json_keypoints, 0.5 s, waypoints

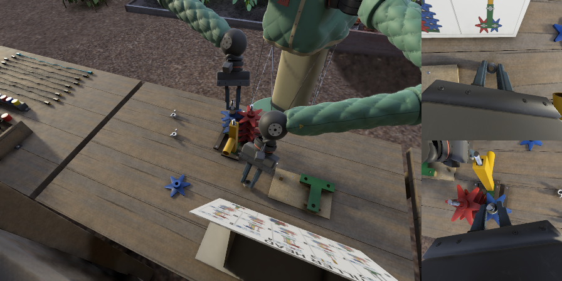R 736 164 147, 42 37 -83, 66 -75 0, 24. L 877 362 32, 56 7 -83, 13 -99 0, 22. Camera 1178 544 698, -40 -47 -79, -71 70 -6
{"right": {"points": [686.0, 119.3, 246.5, 721.6, 180.2, 147.0, 750.6, 147.7, 146.9]}, "left": {"points": [810.7, 354.0, 131.9, 880.0, 341.2, 32.5, 874.7, 383.3, 32.4]}}

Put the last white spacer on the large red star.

{"right": {"points": [684.8, 117.7, 250.9, 712.9, 187.2, 151.5, 757.1, 137.5, 151.5]}, "left": {"points": [771.1, 324.1, 223.4, 838.3, 320.3, 123.6, 836.4, 340.5, 123.6]}}
